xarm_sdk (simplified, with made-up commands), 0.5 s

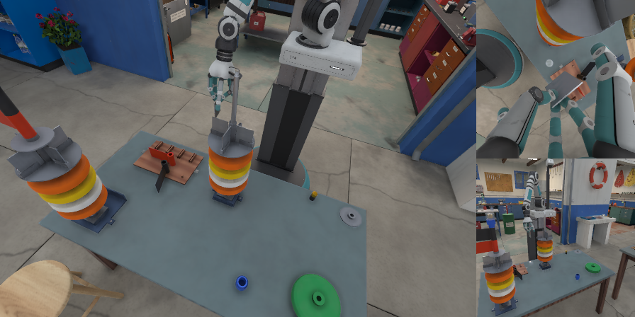R 430 -273 404, 24 -1 -97, 6 -100 2, 2, tips 0 -6 145, 89 -29 145, 6 8 147, -6 8 147, -95 -31 143. Base. Camera 1145 51 913, -65 -19 -74, -37 93 8
arm.set_servo_cartesian([429.8, -272.7, 403.7, 178.7, -14.0, 3.8])
arm.set_gripper_position(10)
arm.move_thumb(0.0, -6.4, 145.0)
arm.move_index(88.9, -29.1, 145.2)
arm.move_middle(6.0, 8.0, 146.9)
arm.move_ring(-6.4, 8.1, 147.2)
arm.move_little(-94.8, -30.5, 143.3)
base.move(0.0, 0.0, 0.0)

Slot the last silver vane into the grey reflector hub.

arm.set_servo_cartesian([468.2, -174.8, 453.3, 177.8, -14.9, -0.1])
arm.set_gripper_position(0)
arm.move_thumb(0.0, 1.0, 140.5)
arm.move_index(89.6, -29.0, 145.3)
arm.move_middle(0.1, 0.7, 141.5)
arm.move_ring(-1.4, 2.8, 143.2)
arm.move_little(-99.6, -32.0, 139.8)
base.move(0.1, -0.1, 0.0)
